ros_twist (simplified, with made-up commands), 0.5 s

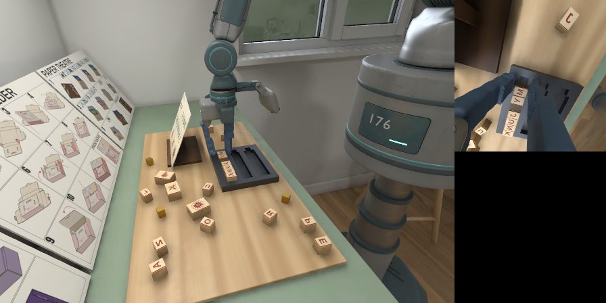R 468 -266 40, 0 0 -100, -95 31 0, 29. Base. Camera 768 242 381, -44 -74 -51, -84 53 -4

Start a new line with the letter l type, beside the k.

twist: {linear: {x: 0.027, y: 0.095, z: 0.062}, angular: {x: -0.01, y: -0.01, z: -0.27}}
gripper: {position: 0.034}
cmd_vel: {linear: {x: 0.000, y: 0.000}, angular: {z: 0.000}}
